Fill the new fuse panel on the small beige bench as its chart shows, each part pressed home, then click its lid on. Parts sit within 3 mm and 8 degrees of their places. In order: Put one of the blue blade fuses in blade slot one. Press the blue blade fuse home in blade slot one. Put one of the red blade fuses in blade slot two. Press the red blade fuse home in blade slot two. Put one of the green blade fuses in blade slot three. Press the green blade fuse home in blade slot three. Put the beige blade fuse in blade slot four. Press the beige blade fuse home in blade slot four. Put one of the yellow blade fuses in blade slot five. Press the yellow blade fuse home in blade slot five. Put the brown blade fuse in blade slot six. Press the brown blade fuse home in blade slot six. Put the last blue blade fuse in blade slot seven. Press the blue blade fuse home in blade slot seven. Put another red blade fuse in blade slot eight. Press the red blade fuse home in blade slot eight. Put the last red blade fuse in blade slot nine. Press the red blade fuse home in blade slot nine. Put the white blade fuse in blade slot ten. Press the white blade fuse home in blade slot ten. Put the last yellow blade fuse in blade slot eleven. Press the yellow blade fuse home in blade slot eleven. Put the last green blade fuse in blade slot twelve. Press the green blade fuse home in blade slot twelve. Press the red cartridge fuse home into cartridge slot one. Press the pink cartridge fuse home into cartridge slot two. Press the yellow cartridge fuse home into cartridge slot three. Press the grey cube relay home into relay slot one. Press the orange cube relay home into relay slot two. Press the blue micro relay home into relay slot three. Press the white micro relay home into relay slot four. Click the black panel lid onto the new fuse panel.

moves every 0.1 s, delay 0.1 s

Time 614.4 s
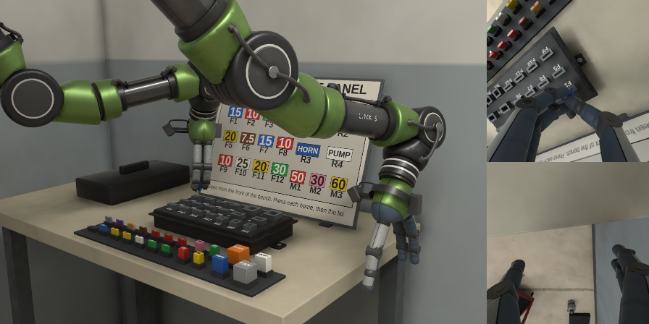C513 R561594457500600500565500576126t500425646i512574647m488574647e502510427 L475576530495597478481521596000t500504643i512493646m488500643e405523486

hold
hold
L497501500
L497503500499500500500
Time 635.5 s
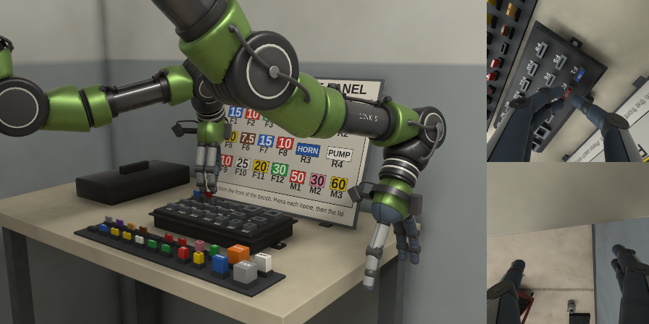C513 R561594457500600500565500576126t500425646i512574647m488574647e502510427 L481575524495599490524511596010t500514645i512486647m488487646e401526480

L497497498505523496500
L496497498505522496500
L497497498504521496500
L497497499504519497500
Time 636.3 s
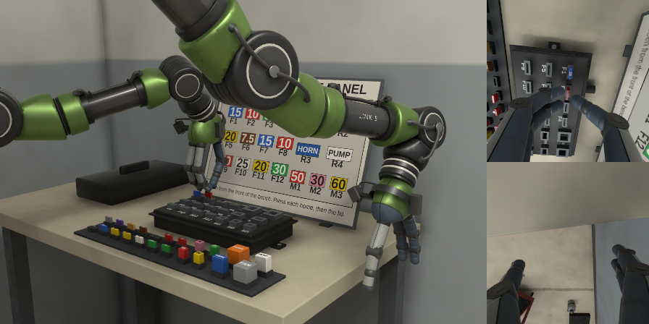C513 R561594457500600500565500576126t500425646i512574647m488574647e502510427 L480574523500600500562500578010t500514645i512486647m488487646e390531476

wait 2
L498500499t500495500i500505500m500504500
L497501499
L497503499t500495500i500505500m500504500
L498504499t500495500i500505500m500504500
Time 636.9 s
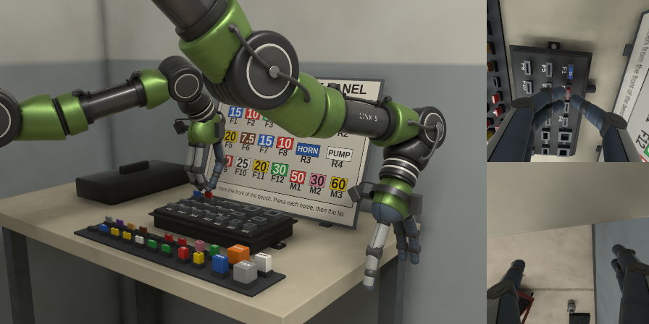C513 R561594457500600500565500576126t500425646i512574647m488574647e502510427 L480574523500600500563500578005t500511646i512489647m488489646e390531476

L499504500t500495500i500505500m500504500
L499503500i500505500m500504500
L499503500t500497499i500503499m500502499
L499504500t500492496i500507497m500506497
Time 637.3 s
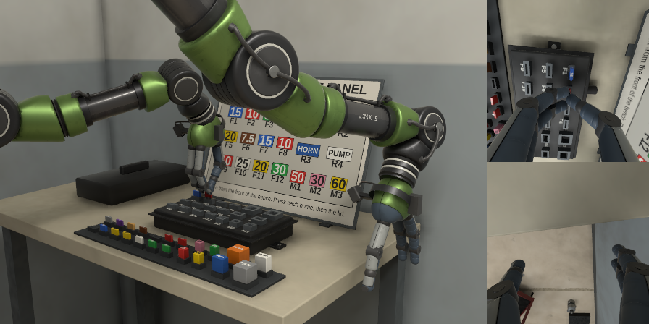C513 R561594457500600500565500576126t500425646i512574647m488574647e502510427 L480576523500600500563500578000t500506646i512494647m488494646e390531476

L498505500t500491495i500508496m500507497
L498506500t500490495m500507497
L498507499i500509496
L498508499t500491496m500507497
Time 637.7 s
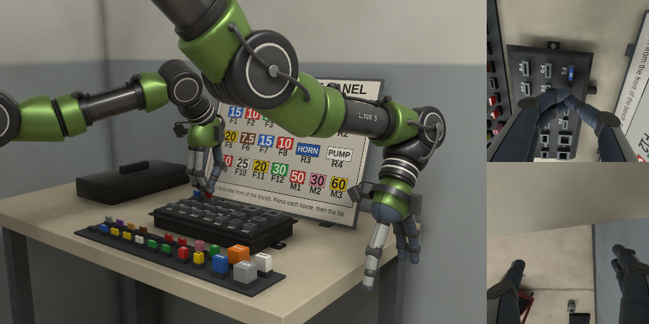C513 R560594457500600500565500576126t500425646i512574647m488574647e502510427 L480576523501600501563499578000t500503644i512495646m488496645e390531476

L497509499t500490495i500510496m500508497
hold
Lt500488494i500511495m500509496
hold
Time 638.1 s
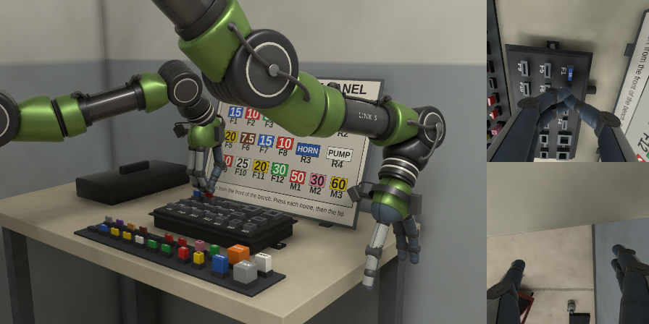C513 R560594457500600500565500576126t500425646i512574647m488574647e502510427 L480576523501600501563499578000t500503644i512496646m488496645e390531476

L497509499t500486493i500512495m500510496
hold
Lt500485492i500513494m500511495
hold
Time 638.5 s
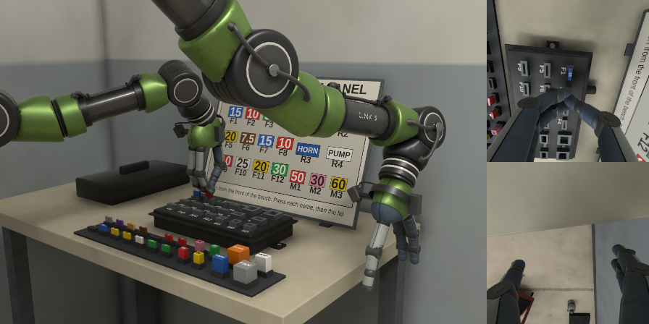C513 R560594457500600500565500576126t500425646i512574647m488574647e502510427 L481576523501600501563498578000t500503644i512496645m488496645e390531476

L496510498t500483491i500514494m500512494
L496511497
L495512497t500482490i500515493m500514493
L495513497
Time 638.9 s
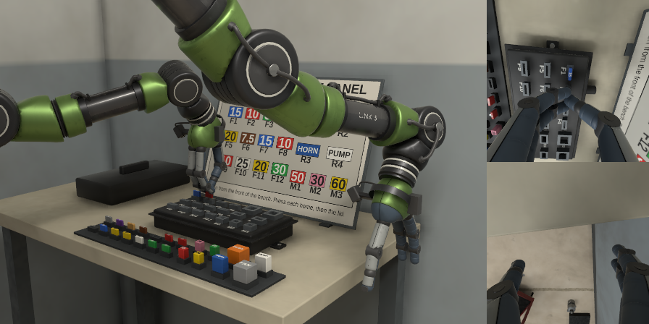C513 R560594457500600500565500576126t500425646i512574647m488574647e502510427 L480576523501600501563498578000t500503644i512496645m488496645e390531475

L495514498t500481489i500516493m500515493
L495515498t500480488i500516492m500515492
hold
Lt500478487i500517491m500516492
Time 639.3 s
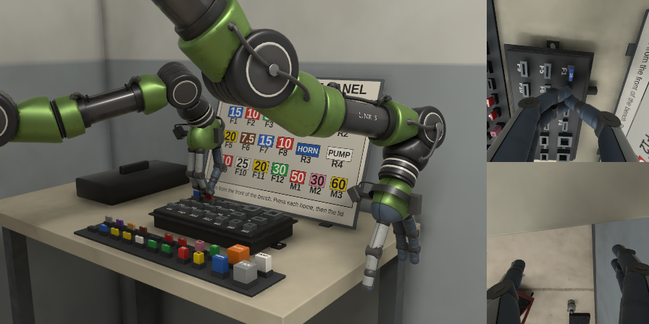C513 R560594457500600500565500576126t500425646i512574647m488574647e502510427 L480577523501600501563498578000t500503644i512496646m488496645e389531475

Li500518490m500517491
hold
hold
L496509498
L497505498
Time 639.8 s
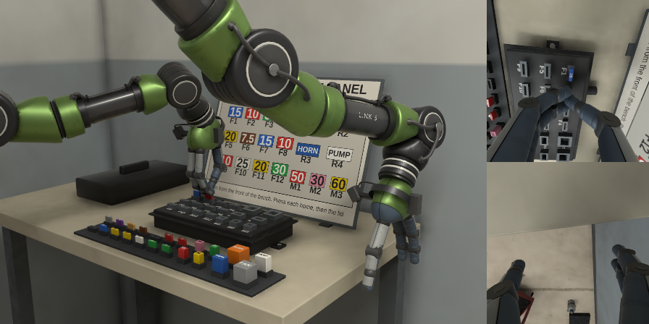C513 R560594457500600500565500576126t500425646i512574647m488574647e502509427 L480577523501600501563498578000t500503644i512496646m488496645e390531475

L497502498
L498498499
L498495499
L499492499t500478486
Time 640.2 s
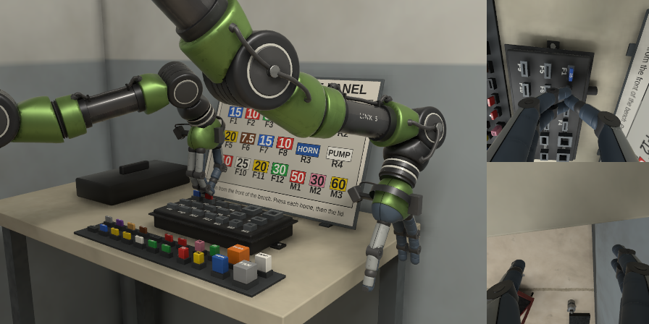C513 R561594457500600500565500576126t500425646i512574647m488574647e502510427 L480577523500600500563499578000t500503644i512497646m488496645e390531475

L499490500t500485491i500512494m500511494
L499490500t500499498i500499499m500499499
L499493500t500512502i500490501m500490502
Lt500513503i500489502m500490502
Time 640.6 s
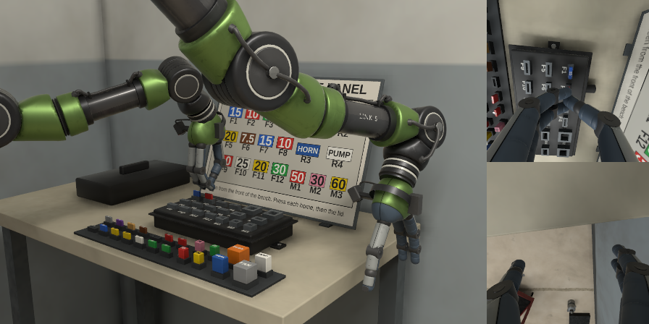C513 R561594457500600500565500576126t500425646i512574647m488574647e502510427 L480574523500600501563499578000t500503643i512496645m488496645e390531476

hold
Lt500505501i500496501
hold
Lm500499500
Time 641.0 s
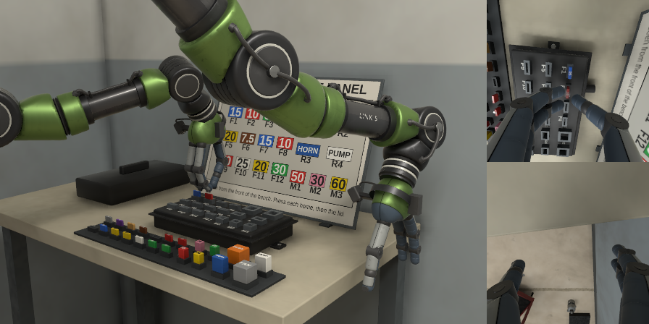C513 R561594457500600500565500576126t500425646i512574647m488574647e502510427 L481574523500600500563500578010t500514645i512487647m488487647e390531476

hold
hold
hold
L495500493
L491499484500499500500
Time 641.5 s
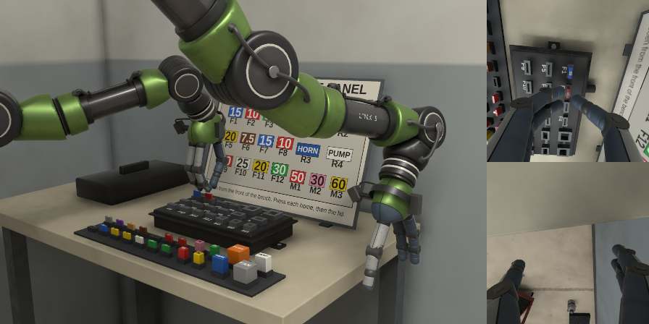C513 R560594457500600500565500576126t500425646i512574647m488574647e502510427 L480574523500600500563500578011t500514645i512487647m488487647e390531476

L484499470499494500500
L480499459498489500500i500501500
L475500451497483501500t500497499i500503499m500503499
L474499448497480501500t500498500i500501500m500502500
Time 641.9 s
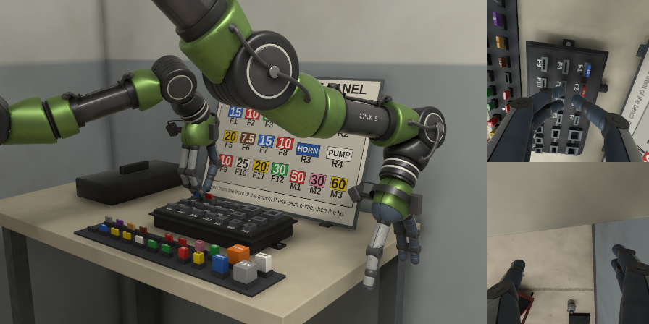C513 R561594457500600500565500576126t500425646i512574647m488574647e502510427 L477574515500600500558500581011t500514645i512487647m488487647e386532472

L474499447496478501500t500497499i500502499m500502499
L474499447496477501500t500495498i500504498m500504499
L473500447496476502500t500500501i500499500m500500501
L474502448496476502500t500501501i500499501m500499501
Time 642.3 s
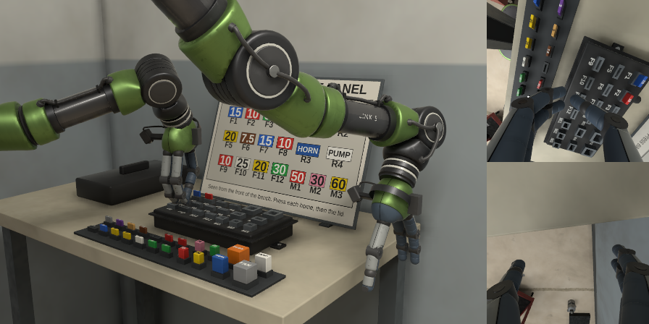C513 R561594457500600500565500576126t500425646i512574647m488574647e502510427 L468574495500600495534504594003t500510644i512490645m488490646e377534466

L476509453496476502500
L480517460495477501500
L486523474496479501500
L492524485496482501500
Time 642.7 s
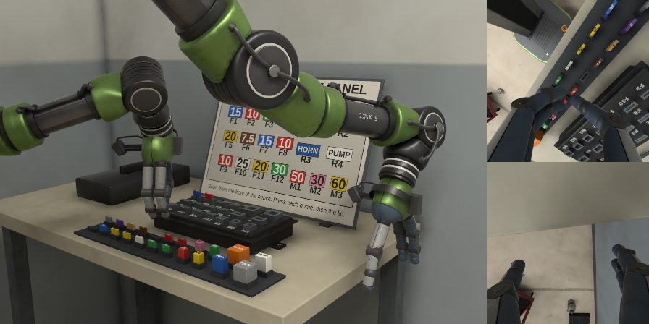C513 R560594457500600500565500576126t500425646i512574647m488574647e502510427 L461577480501600491507509599007t500512645i512488647m488489647e374535465

L495519494497488501500
L498512498
L498506500
L499503500500499500500
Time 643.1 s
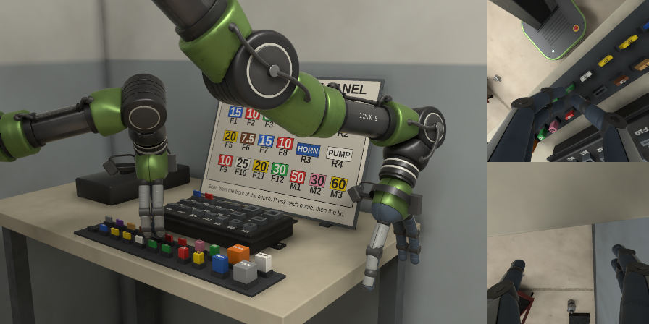C513 R561594457500600500565500576126t500425646i512574647m488574647e502510427 L459583477501599488494512599007t500512645i512488647m488488647e374535465

hold
hold
hold
L498502500
L498505500
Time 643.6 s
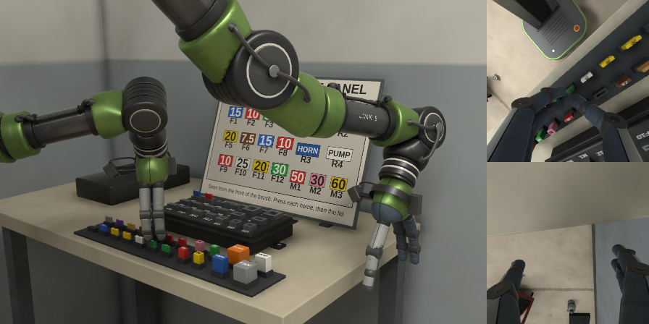C513 R560594457500600500565500576126t500425646i512574647m488574647e502510427 L459584477501599488493512599007t500512645i512488647m488488647e374535465

L498507500
L498508500
L498507500
L498506500
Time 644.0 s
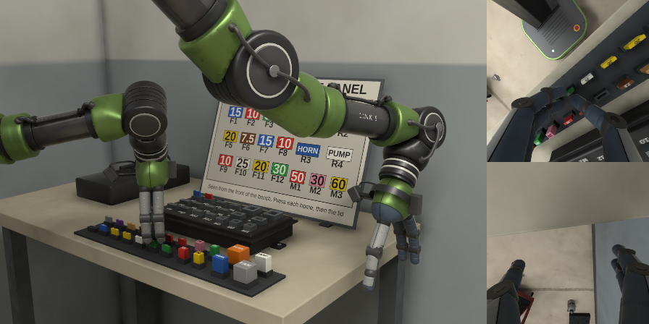C513 R561594457500600500565500576126t500425646i512574647m488574647e502510427 L459586477501599488493512599007t500512645i512488647m488489647e374535465

hold
hold
hold
Lt500495500i500506500m500503501
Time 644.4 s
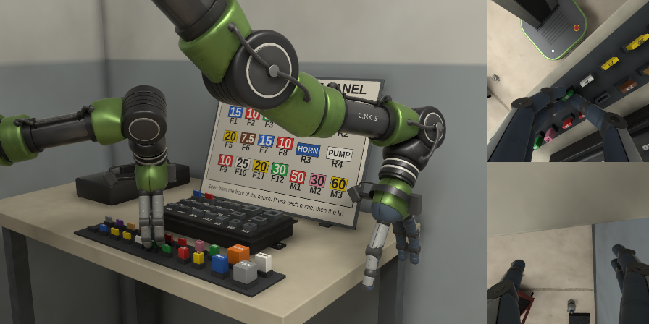C513 R560594457500600500565500576126t500425646i512574647m488574647e502510427 L459587477501599488493512599006t500512645i512488647m488490646e373535465

hold
Lm500504501
Lt500499500i500502499m500501500
Lt500497498i500503498m500502498
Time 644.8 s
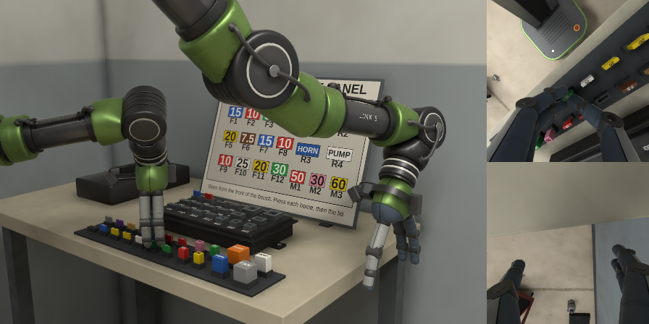C513 R561594457500600500565500576126t500425646i512574647m488574647e502510427 L459588477501599488493512599000t500508646i512492647m488493647e373535465

Lt500494497i500506497m500504498
hold
Lt500494497i500507497m500503498
hold
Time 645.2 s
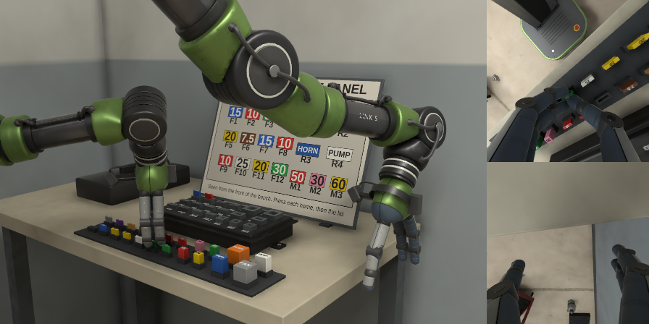C513 R561594457500600500565500576126t500425646i512574647m488574647e502510427 L459588477501599488493512599000t500507645i512493647m488496645e373535465

Lm500502499
hold
Lt500495498
L499498499t500492497i500509497m500504499
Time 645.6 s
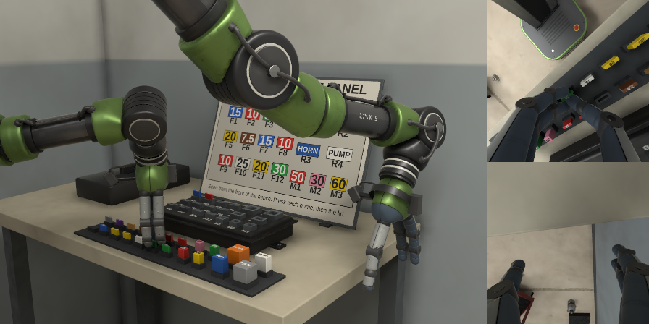C513 R561594457500600500565500576126t500425646i512574647m488574647e502510427 L459588477501599488493512599000t500507644i512493646m488497645e373535465

L499490499t500484492i500515493m500510495
L499479500t500475484i500522488m500517490
L503467505t500476485i500523488
L507461512i500524487
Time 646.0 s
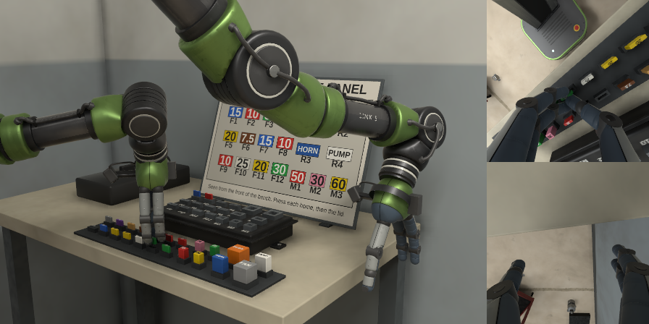C513 R561594457500600500565500576126t500425646i512574647m488574647e502510427 L459584477501599488493512599000t500504643i512493647m488500643e374535465

L517466524499499501500t500479487
L525477536498498502500
L532488546497497503500
L535495551497496503500
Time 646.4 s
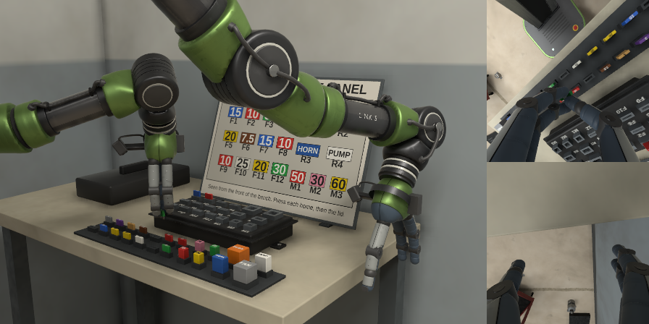C513 R560594457500600500565500576126t500425646i512574647m488574647e502510427 L465574486500599487491513599000t500504643i512493647m488500643e385533467

L537498553497496503500
L538499554497496502500
L537499553497496502500
L536499552497496502500
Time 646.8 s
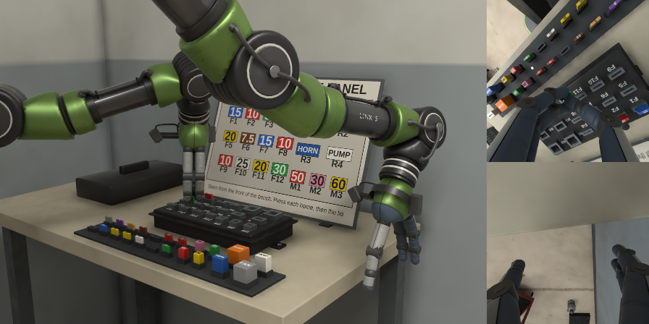C513 R561594457500600500565500576126t500425646i512574647m488574647e502510427 L478573503497598482486517598000t500504643i512493647m488500643e401527475

L530502544497496502500t500480488i500525486
L522506534497496502500
L513508521
L505508510
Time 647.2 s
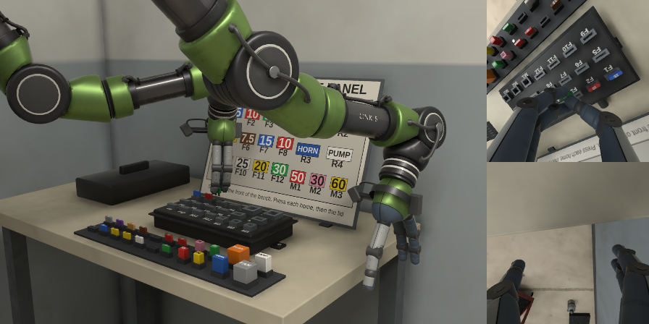C513 R561594457500600500565500576126t500425646i512574647m488574647e502510427 L488575518495597478481521596000t500504643i512493647m488500643e413519483

hold
L499502500
hold
hold
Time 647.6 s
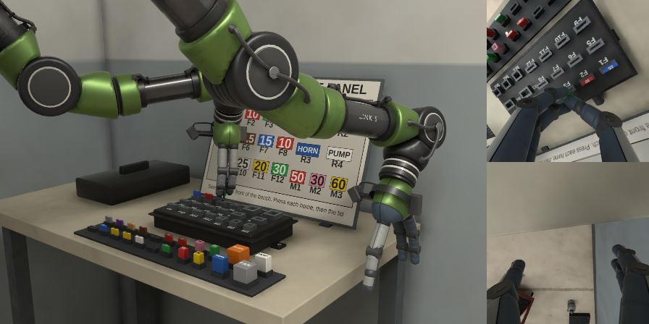C513 R560594457500600500565500576126t500425646i512574647m488574647e502510427 L489576519495597478481521596000t500504643i512493647m488500643e414518484

hold
L498501500499499500500
L497503500499498500500
L496503500499497500500
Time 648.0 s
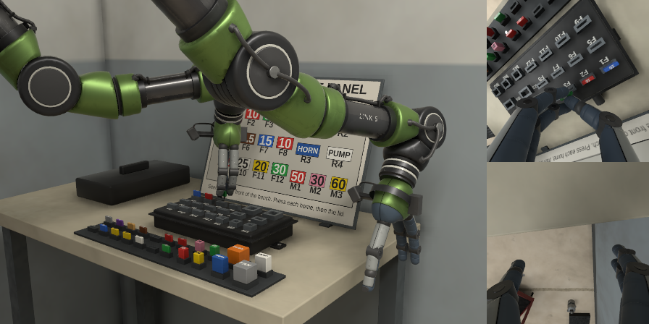C513 R561594457500600500565500576126t500425646i512574647m488574647e502510427 L489577519495597477480522596000t500504643i512493647m488500643e414518484

L497503500t500480489i500526485m500514492
hold
L498503499500500500500
L499503500
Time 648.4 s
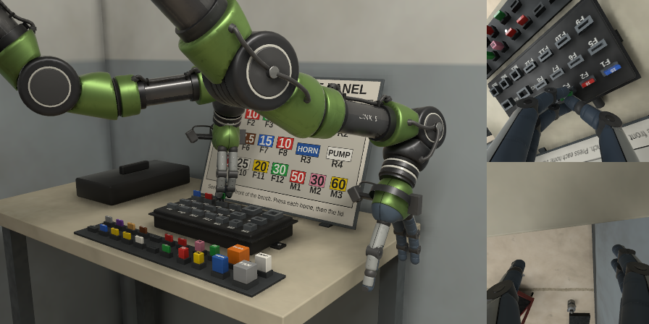C513 R561594457500600500565500576126t500425646i512574647m488574647e502510427 L489578519496597477478522595000t500504643i512494646m488500643e414518484

L498505500
L498506500
L498508500
L498508499
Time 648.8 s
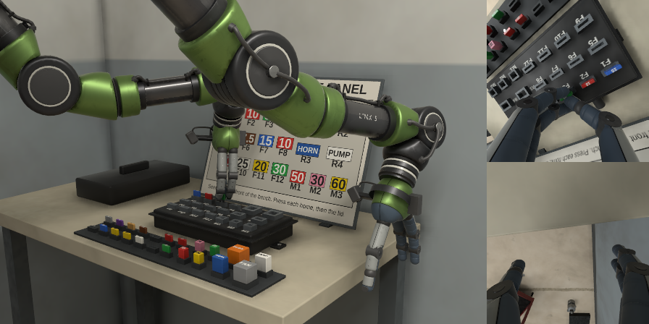C513 R560594457500600500565500576126t500425646i512574647m488574647e502510427 L489579519496597477478522595000t500503643i512493646m488500643e414518484

L497509499
L497509499
L497510499t500482490i500526484
hold
